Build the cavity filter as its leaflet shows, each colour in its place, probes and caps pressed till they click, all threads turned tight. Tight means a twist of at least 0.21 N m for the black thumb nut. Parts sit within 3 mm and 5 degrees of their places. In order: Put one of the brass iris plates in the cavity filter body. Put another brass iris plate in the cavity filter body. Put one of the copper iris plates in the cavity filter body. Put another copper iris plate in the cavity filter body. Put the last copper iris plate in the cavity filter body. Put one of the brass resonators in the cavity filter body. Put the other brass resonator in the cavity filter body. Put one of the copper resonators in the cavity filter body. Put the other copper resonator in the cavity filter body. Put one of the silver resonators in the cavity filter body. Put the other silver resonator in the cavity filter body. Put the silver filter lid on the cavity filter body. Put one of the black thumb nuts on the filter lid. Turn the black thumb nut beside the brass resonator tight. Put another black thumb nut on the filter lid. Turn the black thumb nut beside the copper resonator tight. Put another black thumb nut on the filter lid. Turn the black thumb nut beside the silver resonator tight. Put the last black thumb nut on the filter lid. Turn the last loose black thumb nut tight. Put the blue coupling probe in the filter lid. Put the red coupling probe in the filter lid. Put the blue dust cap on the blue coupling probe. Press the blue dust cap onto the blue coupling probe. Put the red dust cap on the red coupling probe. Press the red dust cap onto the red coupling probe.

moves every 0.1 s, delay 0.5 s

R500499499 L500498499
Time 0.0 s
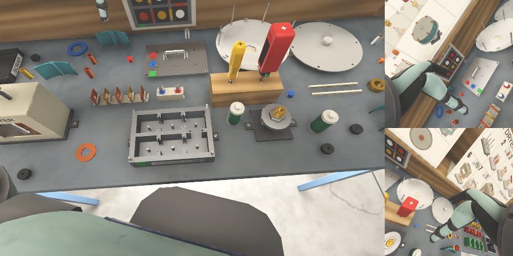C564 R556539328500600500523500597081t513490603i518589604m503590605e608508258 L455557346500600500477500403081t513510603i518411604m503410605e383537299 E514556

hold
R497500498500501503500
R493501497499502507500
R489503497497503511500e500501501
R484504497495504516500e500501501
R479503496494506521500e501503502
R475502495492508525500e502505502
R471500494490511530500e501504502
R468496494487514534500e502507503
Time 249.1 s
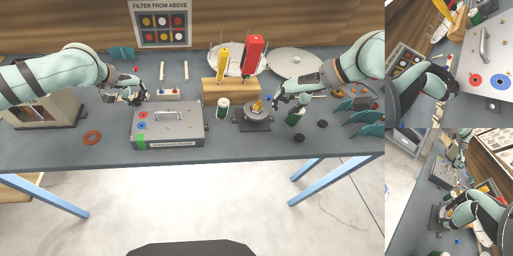C554 R554595332500600500409500541013t513522604i513558606m506537562e622549268 L452611354500600500432500427020t515477604i520444605m504444605e385559285 E497546

L500498499500532501500t492482494m500509497
L500498499500530501500t491483494
L499498499501519500500t490483494
Lt488484494m501509496
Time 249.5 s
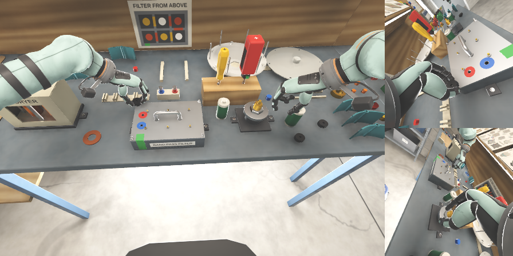C554 R554595332500600500409500541013t513522604i513558606m506537562e622549268 L452611354500600500406500467018t518476604i520445605m505445605e389563288 E497546

hold
Lt486484494
Lt494489497i499506499m501506498
Lt496496499i500502499m500502499
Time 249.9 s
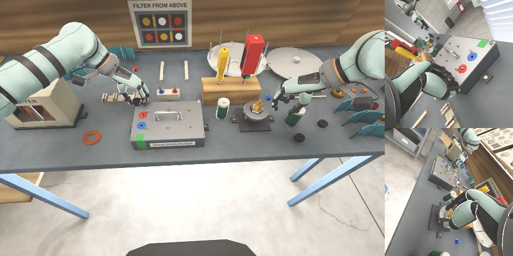C554 R554595332500600500409500541013t513522604i513558606m506537562e622549268 L452611354500600500401500514017t520475604i520445605m504445605e399565294 E497546

Lt500501500i500499500m500499500
Li500499500
Lt499502500i500498500m500498500
Lt498503500i500498500m500498500
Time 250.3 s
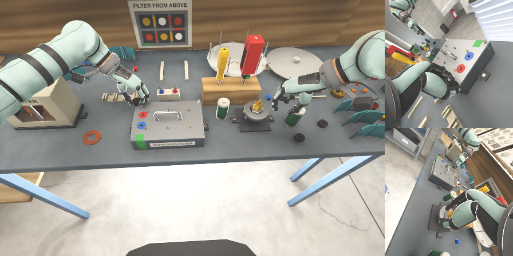C554 R554595332500600500409500541013t513522604i513558606m506537562e622549268 L452611354500600501402500519017t521475604i520445605m504445605e400565295 E497546

Lt497507500i500494500m500494500
Lt493511501i500492500m501490500
Lt493509501m501492500
Lm501496500
Lt497502500m501499500
Lt498500500i499499500
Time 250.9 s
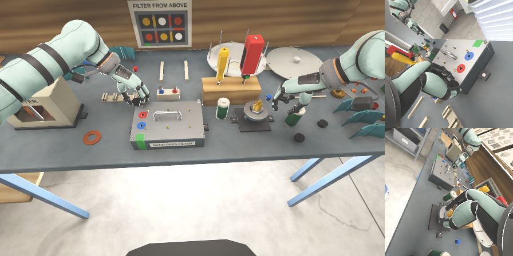C554 R554595332500600500409500541013t513522604i513558606m506537562e622549268 L452611354500600501402500519022t522477604i521443605m504443605e401565295 E497546

hold
L500498499
L500497499
L500492498
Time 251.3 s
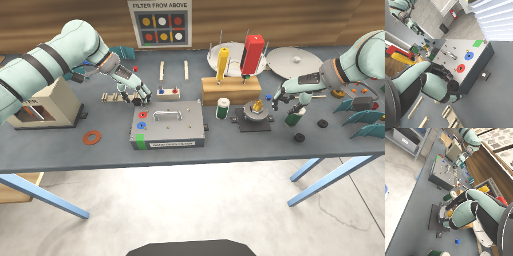C554 R554595332500600500409500541013t513522604i513558606m506537562e622549268 L452611354500600501402500520040t515487605i521435605m505434605e401565295 E497546

L499488498
L499488499
L500491499
hold
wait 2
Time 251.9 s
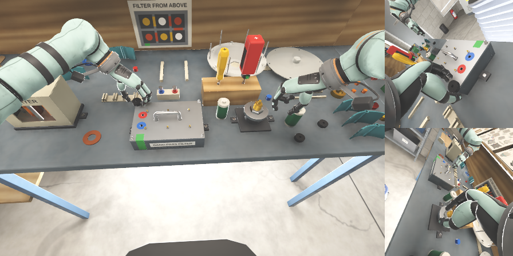C554 R554595332500600500409500541013t513522604i513558606m506537562e622549268 L452609354500600500402500519040t513487605i520434605m505434605e400564295 E497546

Rt500499500i500501500m500500501
Rt500492501i501509501m499500510 L499498498
Rt500481502i503520501m498508527
Rt500473500i505527499m497536540
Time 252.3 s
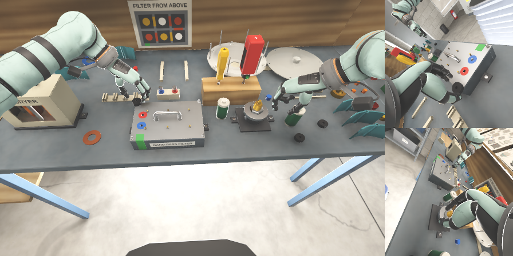C554 R554595332500600500409500541013t513522604i513558606m506537562e622549268 L452606355500600501402500520040t513487605i520434605m505434605e400563295 E497546

Rt500475498i505522498m500549533
Ri505514497
Rm503526503
hold
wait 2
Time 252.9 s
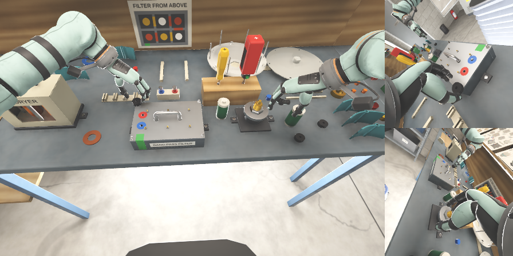C554 R554595332500600500409500541042t513505606i515576607m504544589e622549268 L452606354500600501402500520040t513487605i520434605m505434605e400563295 E497546

R510508498500497500500t500509501i500494500m500495499 L491489498500494500500
R522519497500495500500t500515501i500489500m500489499 L483480497500487500500
R530527495500493500500t500515501i500488501m500489500 L478476496500484500500
R535532494500491500500t500511500i500489500m500487500 L476475496499484500500
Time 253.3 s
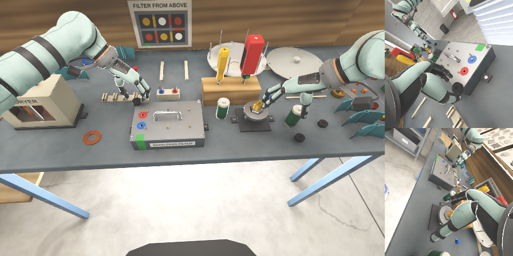C554 R554595332500600500409500541081t512490603i520588605m505588606e622549268 L452606354500600500402500520040t513487605i520434605m505434605e400563295 E497546

R535534496501490500500t500510500i500489500m500488500 L475475496499483500500
R531532497501491500500t500506500m500489500 L475475497500483500500
R522524498500494499500t500504500i500496500m500495500 L475475497500483500500e482482485
R513514499500496499500t500502500m500499500 L475475497500483500500
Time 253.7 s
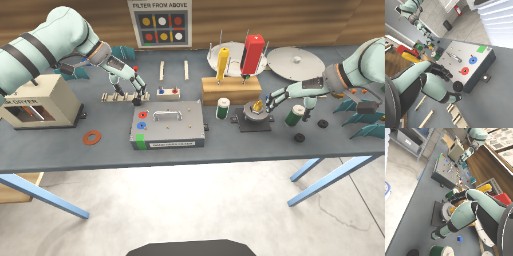C554 R559599332500600500407500537073t513497605i520582605m506584605e623551265 L449602354500600501400500510040t513487605i520434605m505434605e395561293 E497546

R505506498t500507500i500497500m500499500 L475475497500483500500
Rt500499500i500499500 L477476497500483500500
Rt500504500i500497500m500496500 L482480497500487500500
Rt500498500i500501500m500499500 L487486497500492500500
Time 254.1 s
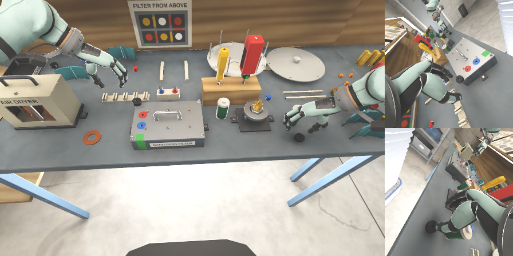C554 R574615330499600500403499524046t513510605i520568605m506570605e625557261 L438591353500600500401500484040t513487605i520434605m505434605e385554286 E497546

L493493498499496500500
Ri500501500
Rm500501500 L500499499500500500500
hold
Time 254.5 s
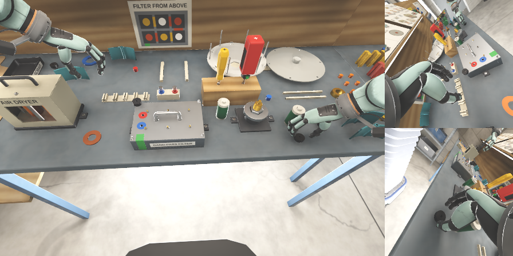C554 R578619330500600500402500520040t513514605i520566605m505567605e625559261 L427581352500600500409500458040t513487605i520434605m505434605e378547278 E497546

R500498499
hold
hold
hold
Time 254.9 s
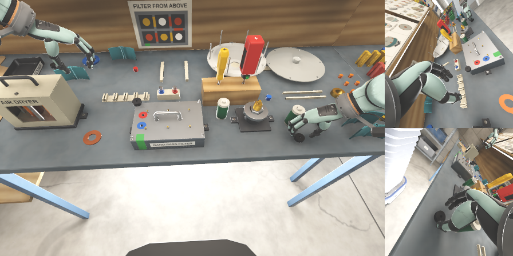C554 R578619330500600500402500520041t512513605i520566605m505566605e625559261 L424577352500600499413499451040t513487605i520434605m505434605e376545276 E497546

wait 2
R500505499
R500511499
R501511499
R501508499
R500504499
hold
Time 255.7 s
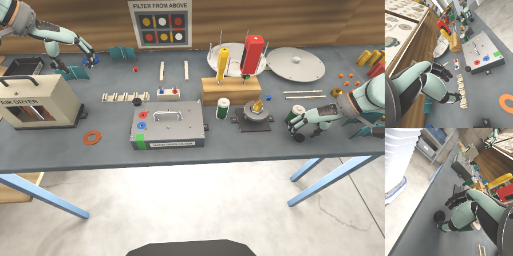C554 R578619330500600500402500520042t512513605i520566605m506567605e625559261 L424577352500600499413499451040t513487605i520434605m505434605e376545276 E497546

hold
Rt500503500i500497500m500497500
Rt500505500i500495500m500495500
Rt500505500i500495500
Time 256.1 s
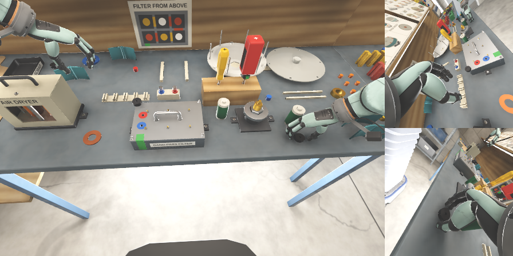C554 R578624330500600500402500520042t512513605i520566605m506567605e624562262 L424577352500600499413499451040t513487605i520434605m505434605e376545276 E497546

Rt500505500i500495500m500495500
Rt500505500i500495500m500495500
Rt500505500i500495500m500495500
Rt500505500i500495500m500495500
Rt500505500i500494500m500495500
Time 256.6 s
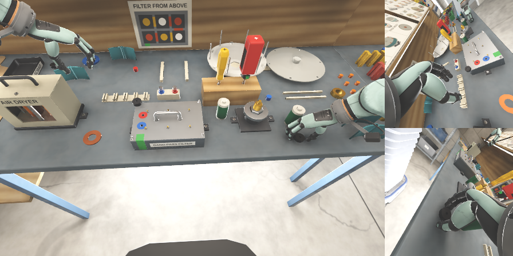C554 R578625330500600500402500520037t513514605i520564605m505564605e624562262 L424577352500600499413499451040t513487605i520434605m505434605e376545276 E497546

Rt500501500i500499500m500499500
Rt500505498i500498499m500499499
Rt501510497i499497498m500498498
Rt501513496i499495498m500496498
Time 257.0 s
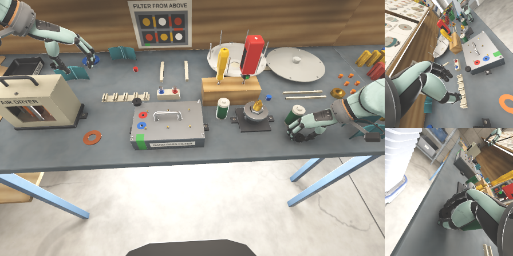C554 R578624330500600500402500520026t513520605i520558605m505558605e624562262 L424577352500600499413499451040t513487605i520434605m505434605e376545276 E497546

Rt501511497
Ri499494499m500495499
hold
hold
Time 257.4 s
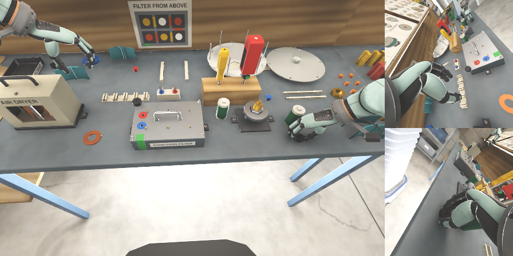C554 R578624330500600500402500520023t513521605i520556605m506557605e624562262 L424577352500600499413499451040t513487605i520434605m505434605e376545276 E497546

R494488499500499499500
R486478498500498499500t500506499i500495499m500497499
R474473497500498500500
R462473496500497500500
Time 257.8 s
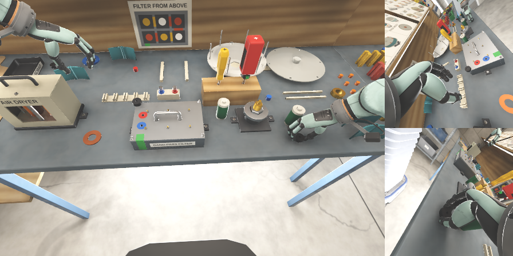C554 R578624330500600500402500520021t513523604i520557605m506556605e624562262 L424577352500600499413499451040t513487605i520434605m505434605e376545276 E497546

R455477496500496500500t501508498
R450482496500496500500
R449487495500496501500
R449490494500497501500
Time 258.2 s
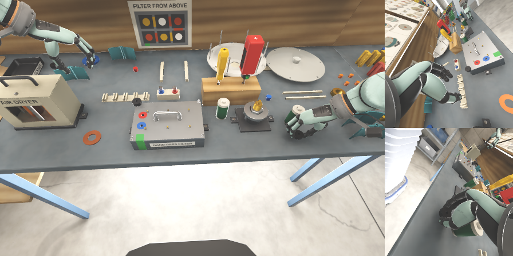C554 R574619330501600500402501518021t513522604i520556605m506556605e624560262 L424577352499600499413499451040t513487605i520434605m505434605e376545276 E497546

R449492494500497501500t501509498m499496499e480507529
R448492494500496501500t501510498i499495499e477506531 L500498499
R448492494500496501500i499494498m500495498
R448492494500497501500t501511497i499493498m500495498
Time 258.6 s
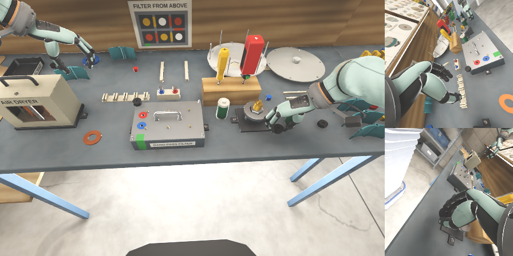C554 R553610329501600500401501513021t513522604i520556605m506556605e621559269 L424577352500600499413499451040t513487605i520434605m505434605e376545276 E497546

R449491494500497501500
R449490494501496501500
R449489495501496501500
R449490495500497500500
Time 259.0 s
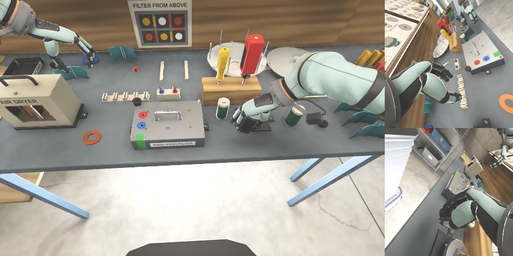C554 R530607326501600500400501507021t513523604i520556606m505556605e613562282 L424577352500600499413499451040t513487605i520434605m505434605e376544276 E497546

R449491495500497500500
R449493496500496501500
R449498496500496501500
R450502496501497501500
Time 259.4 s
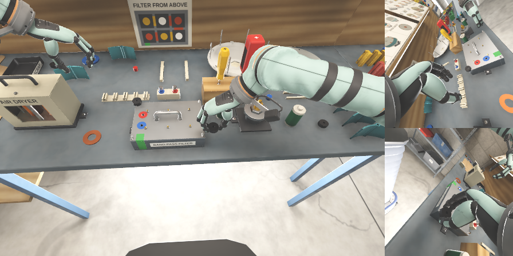C554 R507603324500600500400500502021t513523604i520556605m505556605e598564295 L424577352500600499413499451040t513487605i520434605m505434605e376544276 E497546

R452506497501497501500
R456509497
R465510498500498501500
R474510499
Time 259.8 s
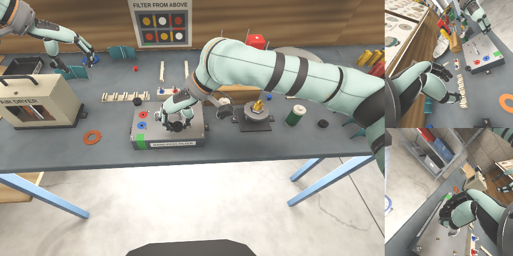C554 R484600322501600499400501496021t513523604i520556605m505556605e579563305 L424577352500600499413499451040t513487605i520434605m505434605e377544276 E497546

R482508499
R488505499501500501500
hold
R500499499
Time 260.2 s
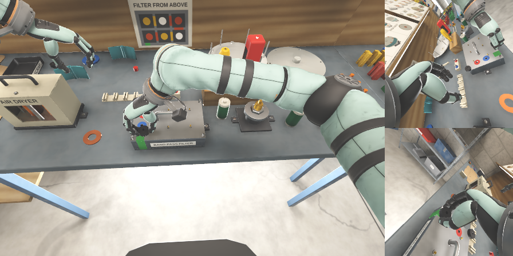C554 R463604321501600499400501492021t513523604i520556605m505556605e558565309 L424577352500600499413499451040t513487605i520434605m505434605e377544276 E497546

hold
hold
hold
hold
